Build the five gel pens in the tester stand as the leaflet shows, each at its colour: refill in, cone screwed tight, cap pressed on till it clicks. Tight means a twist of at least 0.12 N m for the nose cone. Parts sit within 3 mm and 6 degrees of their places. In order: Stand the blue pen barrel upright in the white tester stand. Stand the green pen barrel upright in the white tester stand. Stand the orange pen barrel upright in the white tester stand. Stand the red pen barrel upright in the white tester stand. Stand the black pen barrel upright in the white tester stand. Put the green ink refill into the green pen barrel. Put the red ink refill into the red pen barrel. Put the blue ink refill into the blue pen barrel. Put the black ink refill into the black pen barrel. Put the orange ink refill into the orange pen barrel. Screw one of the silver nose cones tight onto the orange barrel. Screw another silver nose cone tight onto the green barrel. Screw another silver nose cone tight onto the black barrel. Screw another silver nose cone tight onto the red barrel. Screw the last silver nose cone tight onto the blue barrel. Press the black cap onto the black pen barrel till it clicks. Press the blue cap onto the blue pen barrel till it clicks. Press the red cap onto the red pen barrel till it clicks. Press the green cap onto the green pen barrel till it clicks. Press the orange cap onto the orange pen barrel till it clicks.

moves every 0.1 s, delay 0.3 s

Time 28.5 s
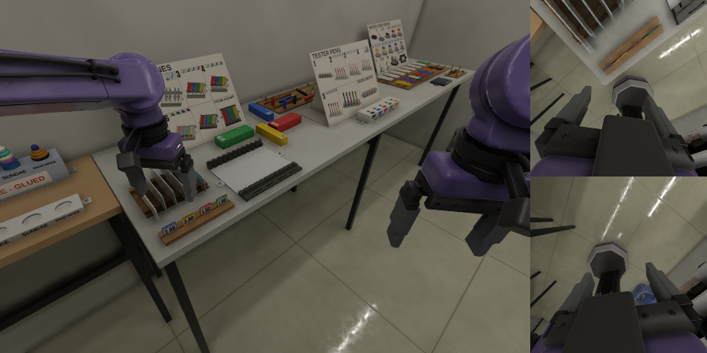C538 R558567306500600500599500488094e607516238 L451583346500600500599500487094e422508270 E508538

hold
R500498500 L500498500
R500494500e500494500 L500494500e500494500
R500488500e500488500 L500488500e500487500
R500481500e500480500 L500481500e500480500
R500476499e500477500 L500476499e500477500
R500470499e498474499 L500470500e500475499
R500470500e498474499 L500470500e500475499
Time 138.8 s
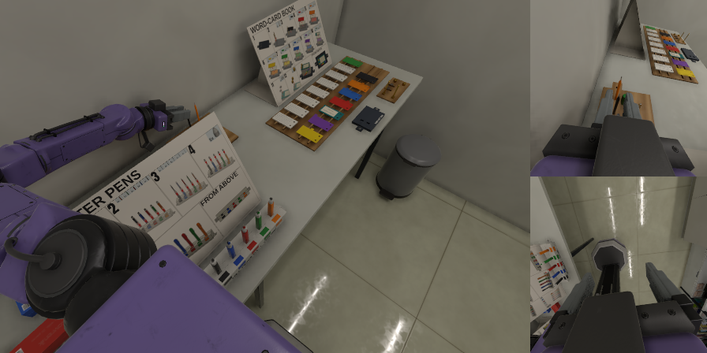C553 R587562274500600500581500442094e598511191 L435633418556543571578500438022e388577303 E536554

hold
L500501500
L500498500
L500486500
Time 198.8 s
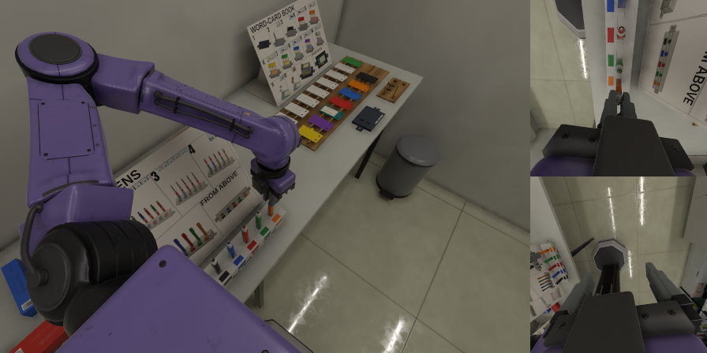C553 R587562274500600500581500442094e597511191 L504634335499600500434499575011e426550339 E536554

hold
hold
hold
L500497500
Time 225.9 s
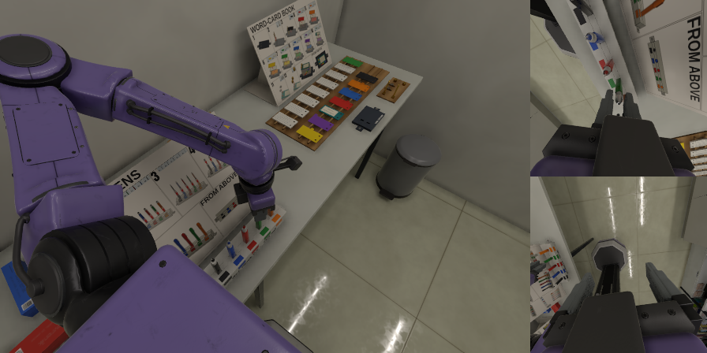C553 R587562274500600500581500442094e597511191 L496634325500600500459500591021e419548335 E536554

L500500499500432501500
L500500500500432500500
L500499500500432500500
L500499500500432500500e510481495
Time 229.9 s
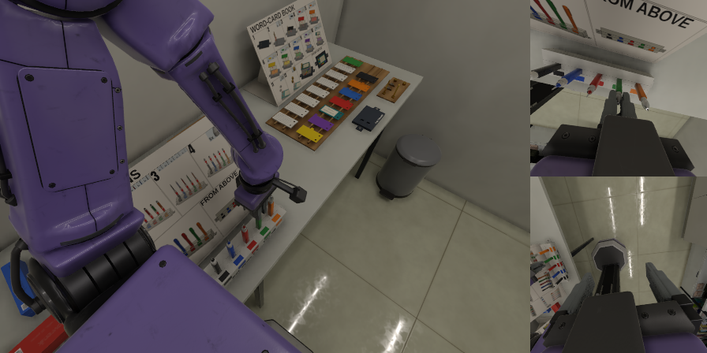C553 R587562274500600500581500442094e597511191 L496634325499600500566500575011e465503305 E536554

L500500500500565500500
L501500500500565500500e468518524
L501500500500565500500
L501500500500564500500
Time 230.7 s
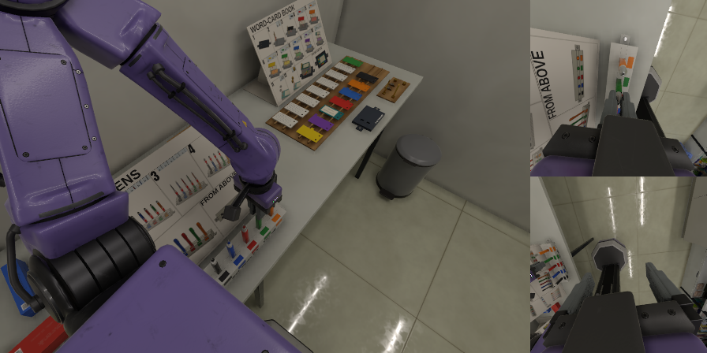C553 R587562274500600500581500442094e597511191 L496633325500600500569500427011e444513321 E536554

L501500500500565500500
L501500499500565500500e480525512
L500500499500565500500
L500500499500565500500
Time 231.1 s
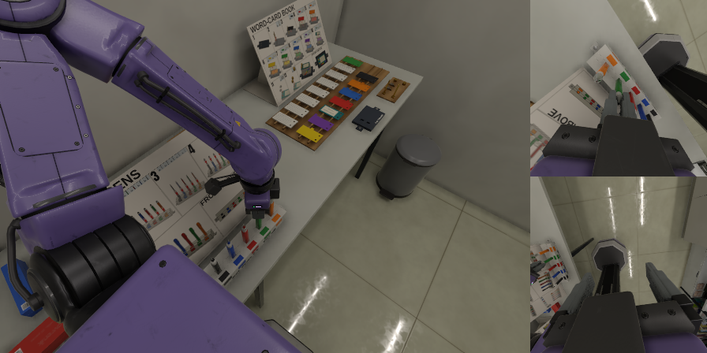C553 R587562274500600500581500442094e597511191 L496634325500600500493500400011e434523327 E536554

L500501500499565500500e485523508
L500501500499562500500
L500500500500542500500
L500500499500521500500
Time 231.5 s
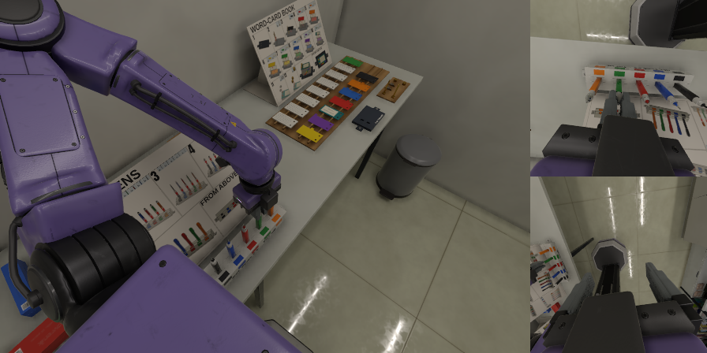C553 R587562274500600500581500442094e597511191 L496634325500600500422500438011e427531331 E536554

hold
hold
hold
L500500500500515500500
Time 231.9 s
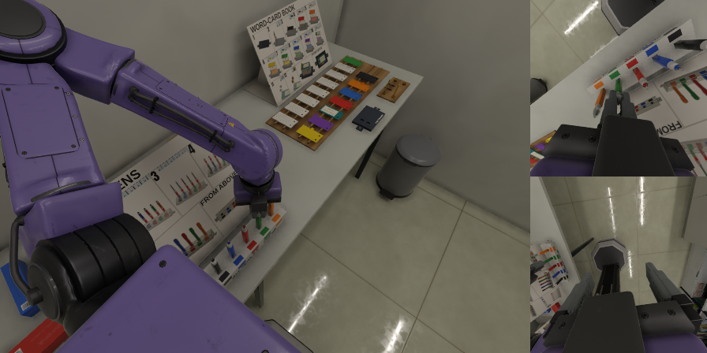C553 R587562274500600500581500442094e597511190 L496634325500600500400500491011e424536332 E536554

L500500500500531499500
L500500500500541499500e491513502
L500500500500543500500
L500500500500543500500e493514503
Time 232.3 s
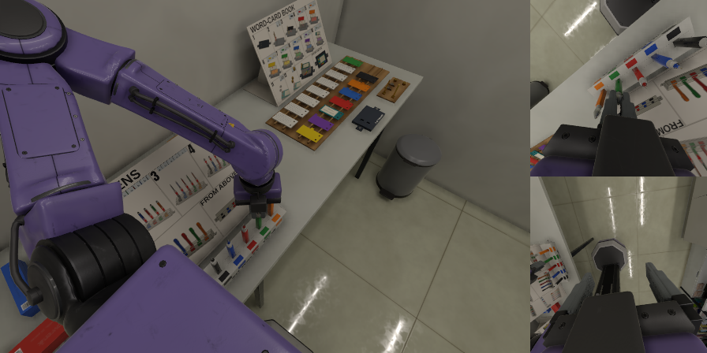C553 R587562274500600500581500442094e597511191 L496634325500600500400500497011e424537333 E536554

L500500500500544500500
L500500500500544500500
L500500500500544500500
L500500499500543500500
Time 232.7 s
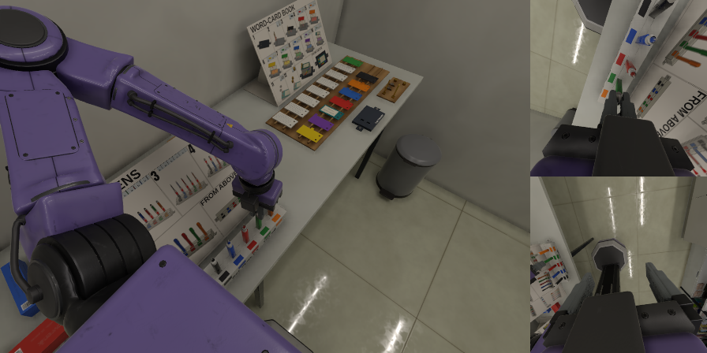C553 R587562274500600500581500442094e597511191 L496634325500600500412500548011e422541334 E536554

L500500500500544500500e494513502
L500500500500544500500
L500500500500542499500
L500500500500487500500
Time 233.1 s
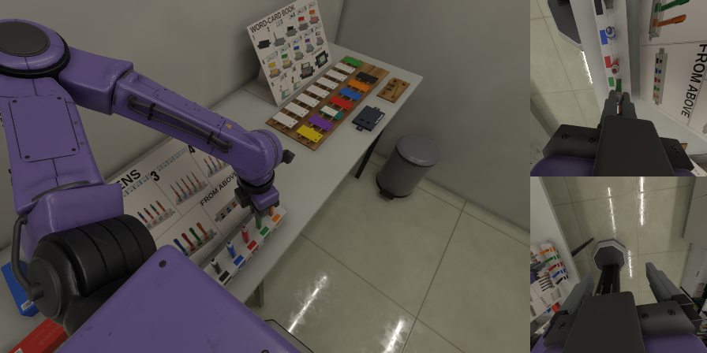C553 R587562274500600500581500442094e597511191 L496634325500600500451500587011e420544334 E536554

hold
hold
hold
hold
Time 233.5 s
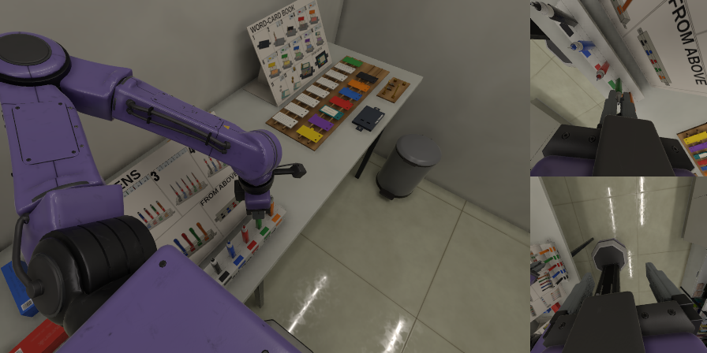C553 R587562274500600500581500442094e598511191 L496634325500600500485500599011e419547334 E536554

L500500500500507500500
L500500500500514500500
L500500499500518500500
L501500499500517500500
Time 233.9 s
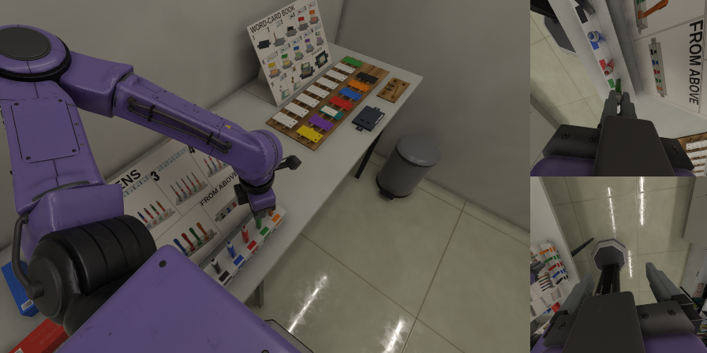C553 R587562274500600500581500442094e597511191 L496634325500600500465500594011e420546334 E536554

L501500499500512500500
hold
hold
L500500500
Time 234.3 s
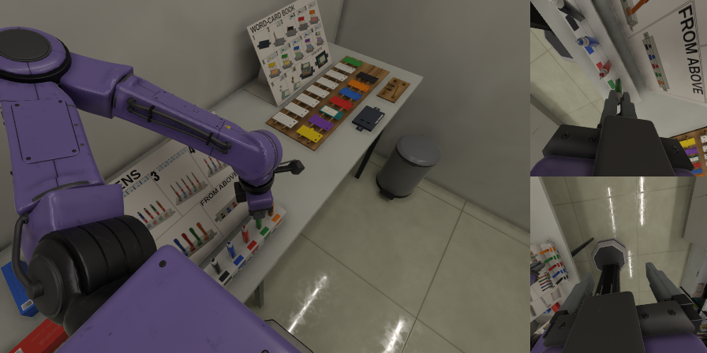C553 R587562274500600500581500442094e597511191 L496634325500600500483500598011e420546334 E536554

hold
L500500500500501500515
hold
hold
hold
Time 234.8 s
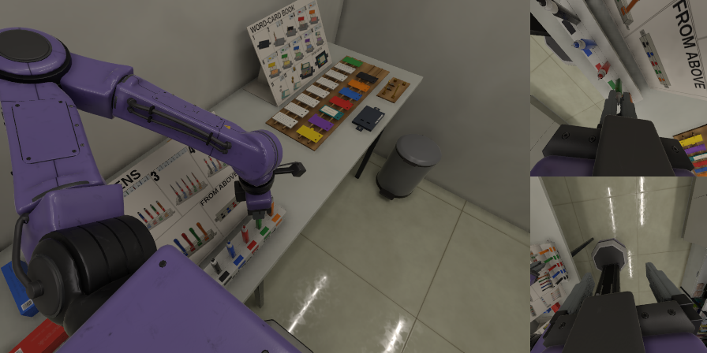C553 R587562274500600500581500442094e597511191 L496634325500600500487500599011e419547335 E536554

L500497500
L501486501500499500500
L503474504500496500500
L509473516500484500500
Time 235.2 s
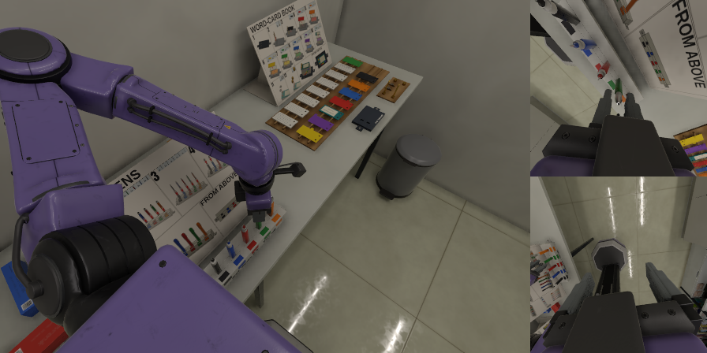C553 R587562274500600500581500442094e597511191 L496634325500600500488500599026e419547335 E536554

L515479529500472500500e511485500
L517486539500463500500e517484502
L516490542500461500500e517487503
L512492542500460500500
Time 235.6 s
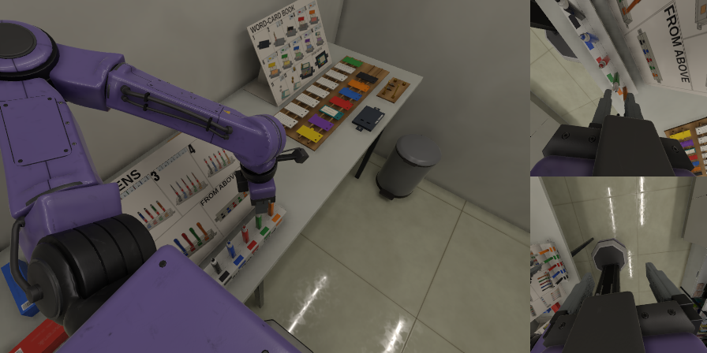C553 R587562274500600500581500442094e598511191 L498626329500600501476499597026e419544333 E536554

L508493541500459500500
L504495540500459500500
L501497539501459500500
L499499538501460500500
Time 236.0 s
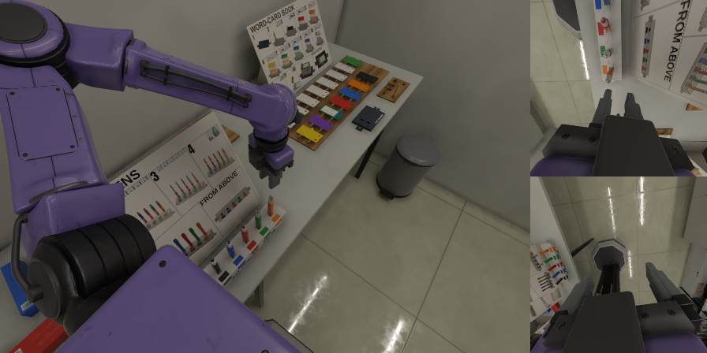C553 R587562274500600500581500442094e597511190 L503622344500600500433500574026e425539334 E536554

L497500537501459500500e509495501
L495501536501459500500
L494502535500459500500
L492503535500460500500
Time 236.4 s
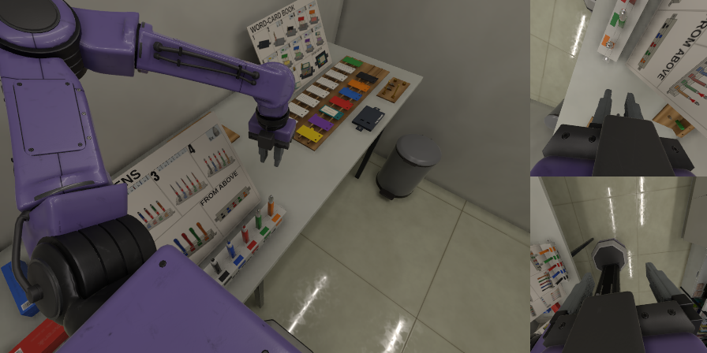C553 R587562274500600500581500442094e597511191 L504621358500600500405500530026e430535334 E536554

L491503534501460500500
L490504533501460500500
L488505532501459500500e509500502
L486507531500459500500
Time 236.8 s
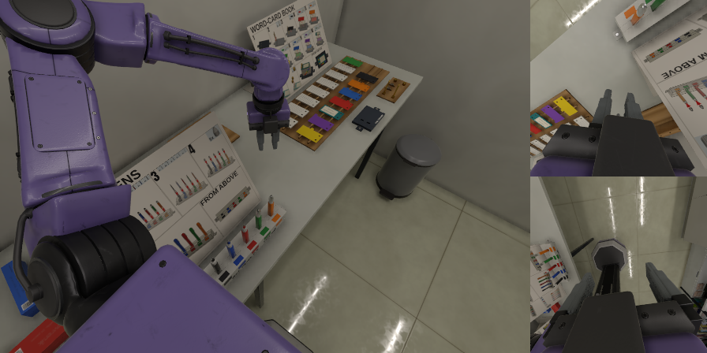C553 R587562274500600500581500442094e597511191 L501622371500600499402500479026e434533335 E536554

L485507531500460500500
L484508530500460500500
L484509529501460500500
L482510528501459500500
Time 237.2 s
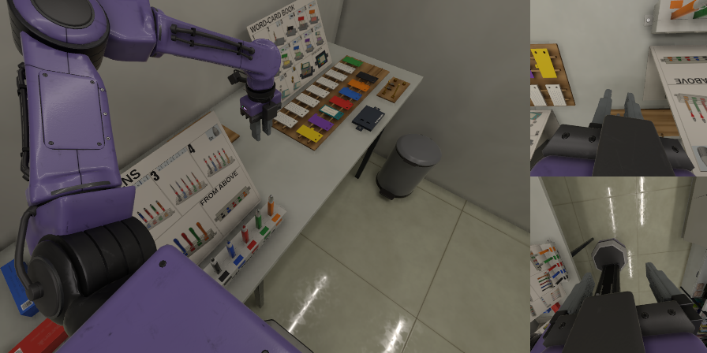C553 R587562274500600500581500442094e597511191 L497624383500600499426500432026e437533336 E536554

L481511528501459500500
L479511527500459500500e508508506
L477513526500460500500e507510507
L476514525500460500500e506512507
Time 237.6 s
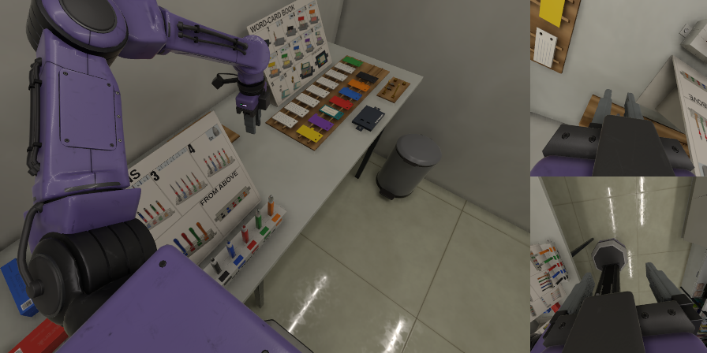C553 R587562274500600500581500442094e597511191 L490627394500600500470500405026e441533337 E536554

L475515524500460500500e505512506
L473517523500459501500
L471518521500459501500
L468520519501460501500
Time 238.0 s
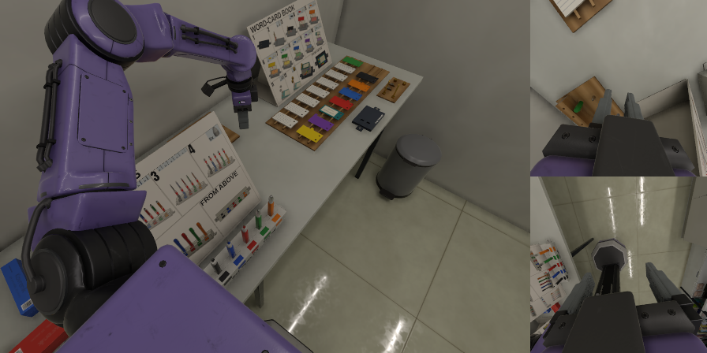C553 R587562274500600500581500442094e597511191 L482632403501600499521499402026e445537339 E536554

L467521517501461500500
L468521515501465500500
L470520512500469500500
L477520508500477500500
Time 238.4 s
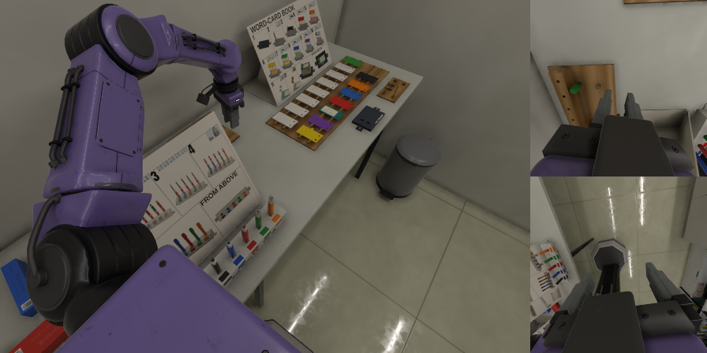C553 R587562274500600500581500442094e597511191 L471639411500600499567500426026e447542342 E536554

L484520504500484500500
L492514502501492500500
hold
hold
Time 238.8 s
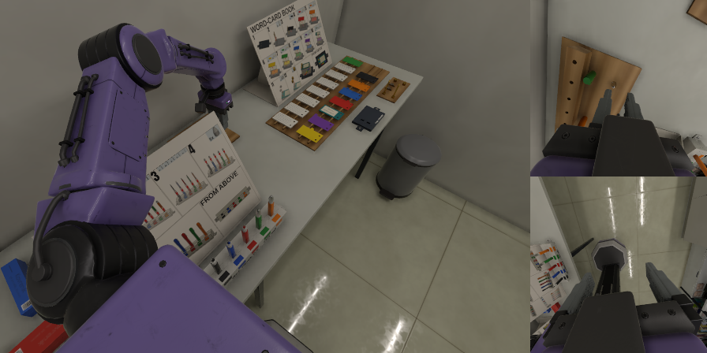C553 R587562274500600500581500442094e598511191 L461647415500600499589499455026e447549344 E536554

L500499499500500500500
hold
L499501500
L498509500
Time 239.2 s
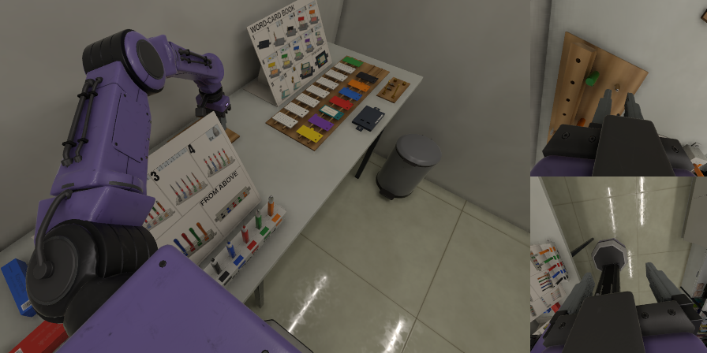C553 R587562274500600500581500442094e597511191 L460650415500600500591500459026e446551345 E536554

L497518500
L498523500
L499524500
L500519500
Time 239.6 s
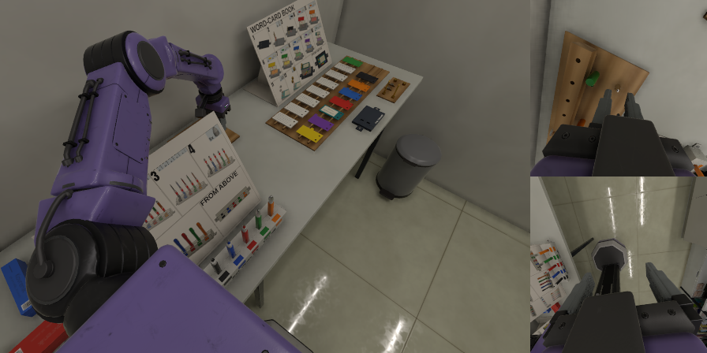C553 R587562274500600500581500442094e597511191 L459651415500600500591500459026e446552345 E536554

L500513500
L500506500
hold
L500500500
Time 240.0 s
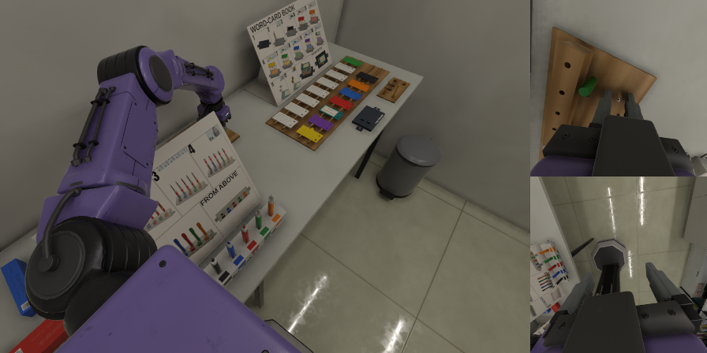C553 R587562274500600500581500442094e597511190 L459659415500600500591500459026e448558346 E536554

hold
hold
L500500500500500501474
hold
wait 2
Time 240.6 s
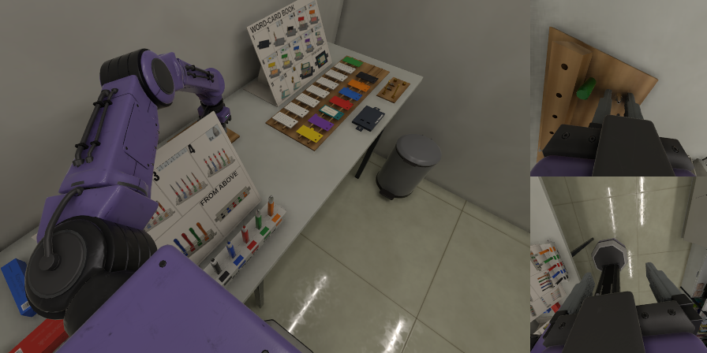C553 R587562274500600500581500442094e597511191 L459661415500600500591500459026e448559346 E536554

L500492500
L501478501500499500500
L508462502500497499500
L519449503500494500500
L529442501500492500500
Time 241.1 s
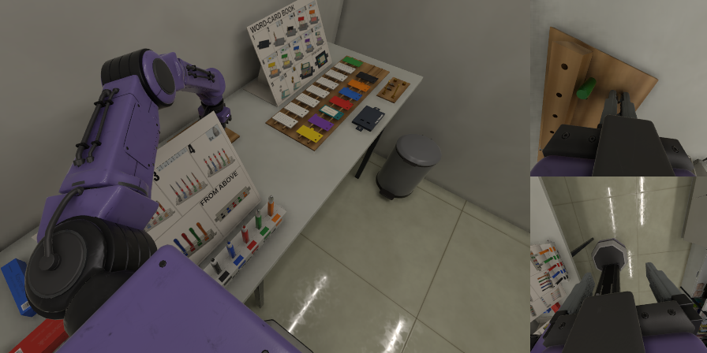C553 R587562274500600500581500442094e597511191 L459660415499600500591500459011e448558346 E536554

L536438496500490500500e510463489
L539439488499489500500e510461486
L540441480499488500500
L541444472499487500500
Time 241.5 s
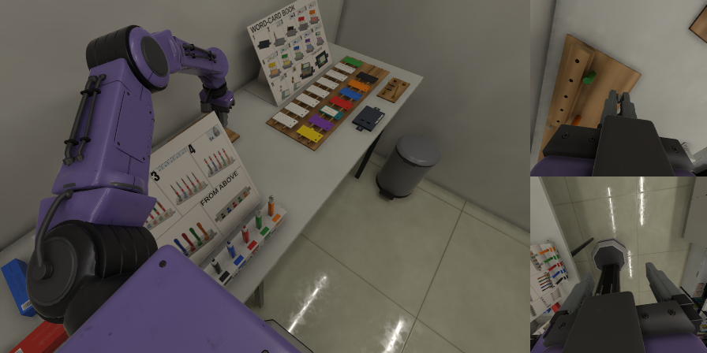C553 R587562274500600500581500442094e598511191 L465644416500600500594500465011e450548344 E536554

L541447466499486500500
L542451461499486500500
L542454457499486500500
L542458454499485500500
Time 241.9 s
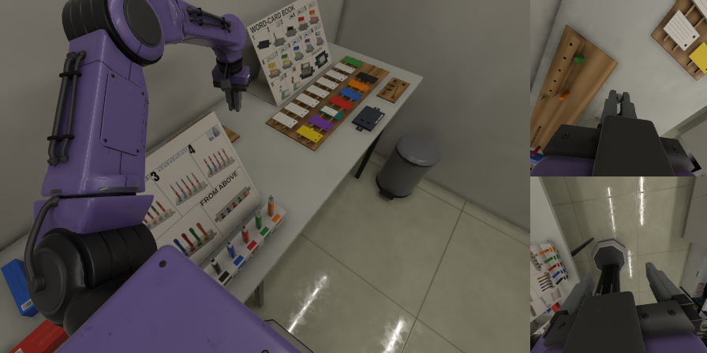C553 R587562274500600500581500442094e598511191 L479622410500600501598500479011e453532337 E536554

L541461450499485500500
L540465447499485500500e515470462
L539468444499485500500e514473460
L539471442499485500500e514476458
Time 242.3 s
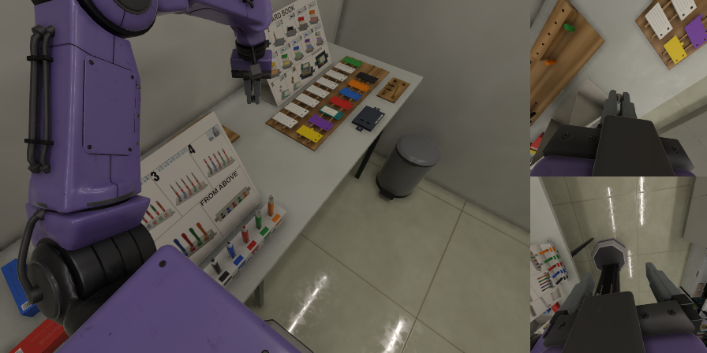C553 R587562274500600500581500442094e597511191 L494605395500600501600500497011e459517326 E536554

L538474440499484500500e515478456
L537478438499484500500e515481455
L535482435499485500500e514484454
L534487433499485500500e512488454
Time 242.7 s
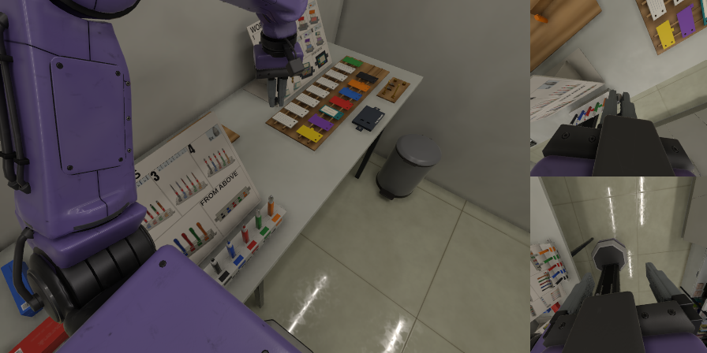C553 R587562274500600500581500442094e597511191 L508592376500600501599500517011e465506311 E536554

L532492432499485500500e503491463
L529498431499485500500e483494488
L526503430499486500500e473496508
L522511430499486499500e477499513
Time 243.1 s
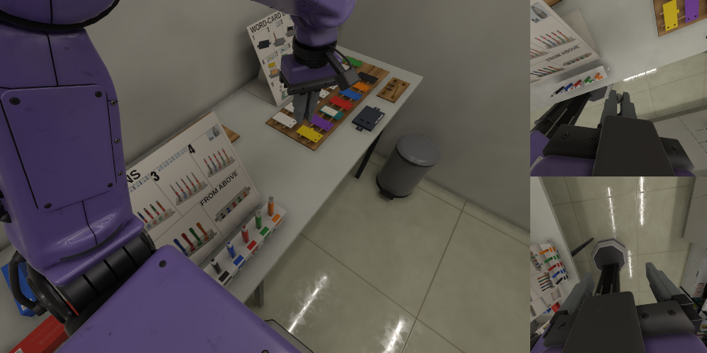C553 R587562274500600500581500442094e597511191 L521585353500600501593500535011e470500294 E536554

L517520431499487499500e489500507
L511530434499487500500e500500500
L504539440499488500500e505502503
L496545450499489500500e507504510
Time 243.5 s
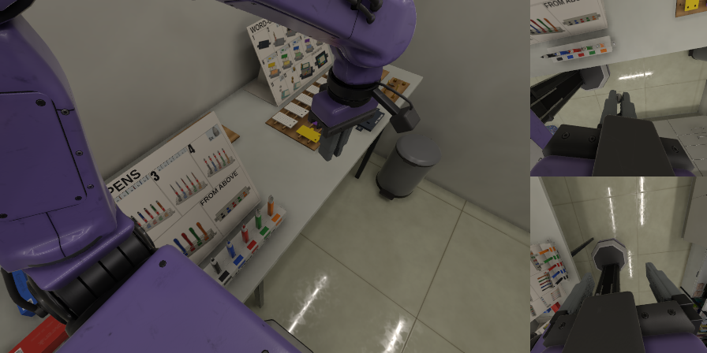C553 R587562274500600500581500442094e597511191 L531586328499600501585500552011e463498291 E536554

L490547462499491499500e509504509
L487543474499493499500e512503503
L487537483499494499500e514502498
L490525489
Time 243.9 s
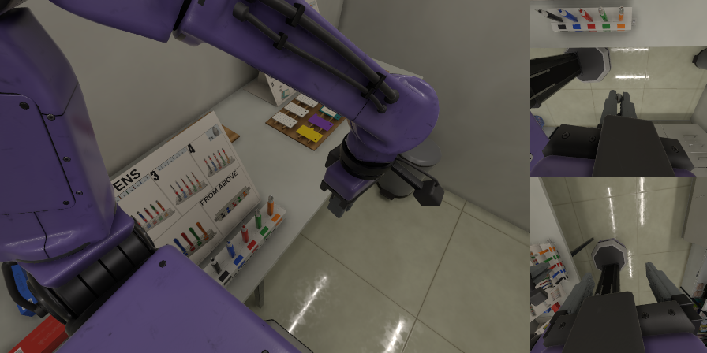C553 R587562274500600500581500442094e597511191 L533599307499600501576500565011e464499292 E536554

L495513494
hold
hold
hold
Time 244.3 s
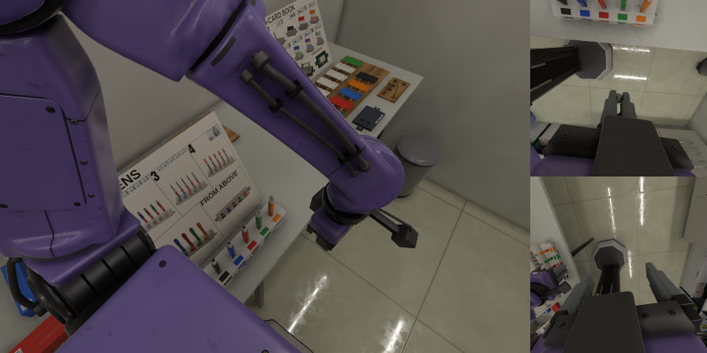C553 R587562274500600500581500442094e597511191 L529613299500600500571500571011e469499292 E536554

hold
L500500500 B500500503
B500500512
B500500526
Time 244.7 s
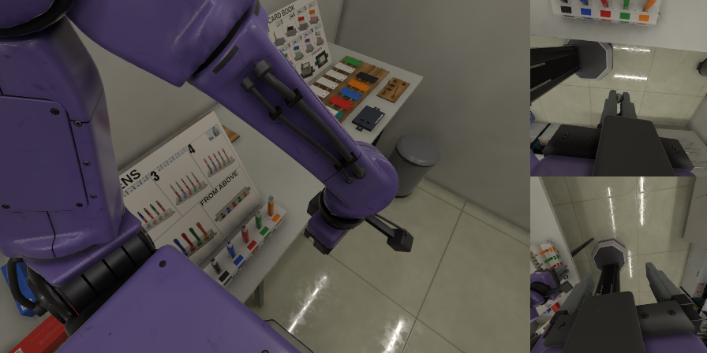C553 R587562274500600500581500442094e597511191 L529614298500600500571500571011e470499292 E536554

L499500501 B500500540
R498500502 L498500502500499500500 B500500551
B500500560
B500500568
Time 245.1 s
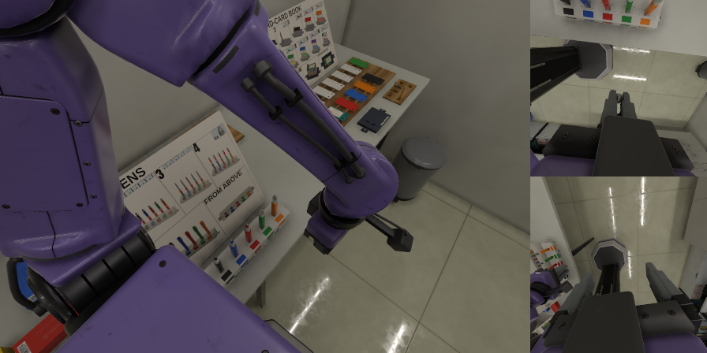C553 R587562274500600501581500442094e597511191 L528614298500600500571500571011e469499293 E536554

B500500573
B500500575
R499499501 B500500575
B500500573
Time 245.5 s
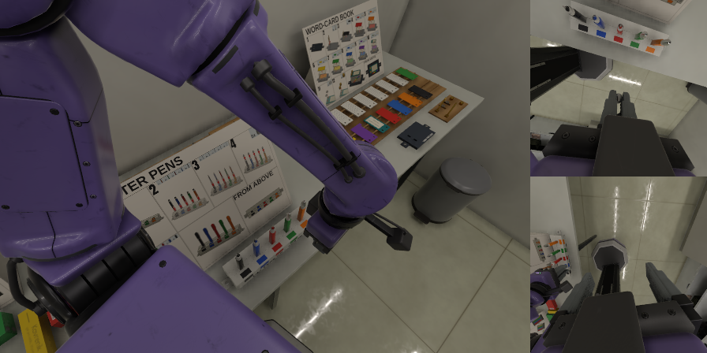C553 R587562274500600500581500442094e597511191 L528614298500600500570500571011e469499292 E536554

B500500568
R500500499 B500500560
B500500551
B500500539
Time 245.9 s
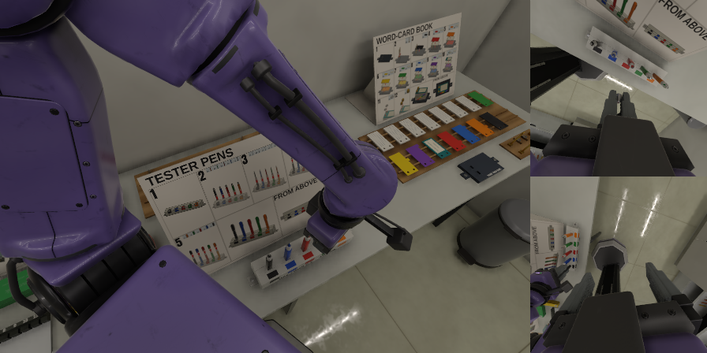C553 R587562274500600500581500442094e597511191 L528614298500600500570500571011e469499292 E536554

R501500499 B500500526
R501500499 L501500499 B501500513
R501500498
hold
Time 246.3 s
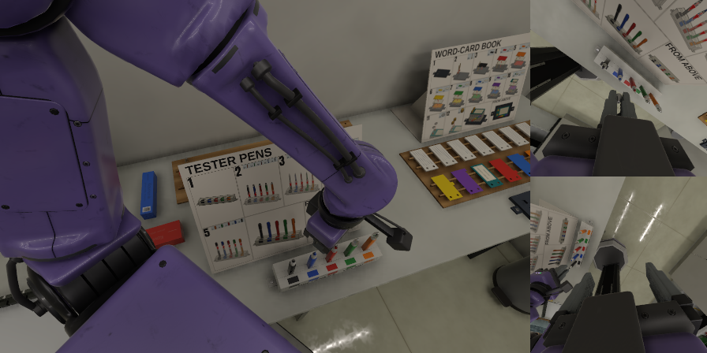C553 R587562274500600500581500442094e597511191 L528614298500600500570500571011e470499292 E536554

hold
hold
hold
hold
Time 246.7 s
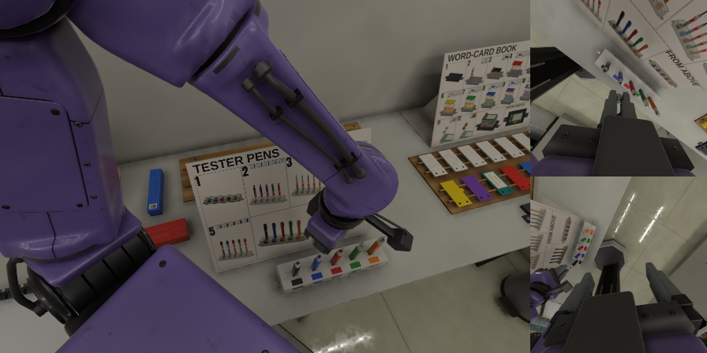C553 R587562274500600500581500442094e597511191 L528614298500600500570500571011e469499292 E536554

hold
L490500497
L480502494
L474513492
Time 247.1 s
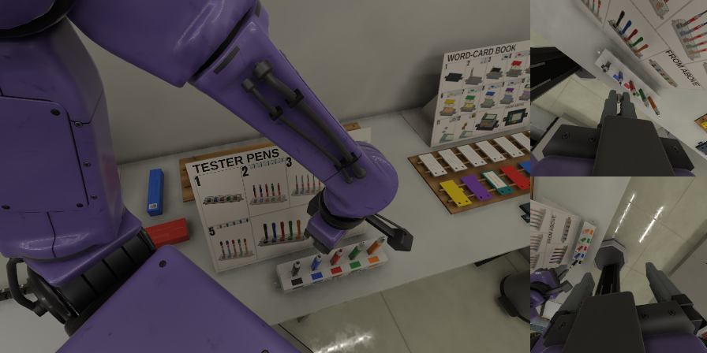C553 R587562274500600500581500442094e597511191 L529614298500600500570500571011e470499292 E536554

L475524492
L482530495
L490528497
L497518499
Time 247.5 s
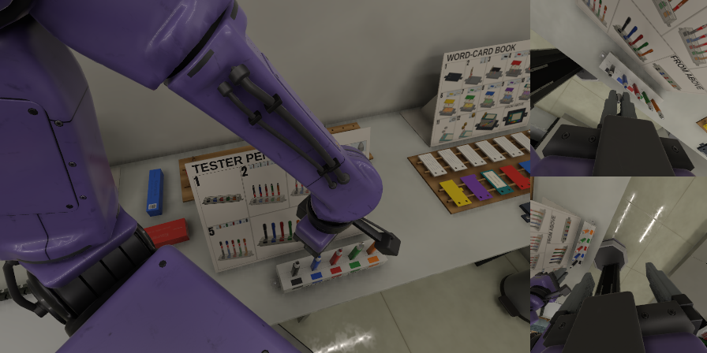C553 R587562274500600500581500442094e597511191 L523615297500600500570500572011e466498291 E536554

hold
L499501500
hold
hold
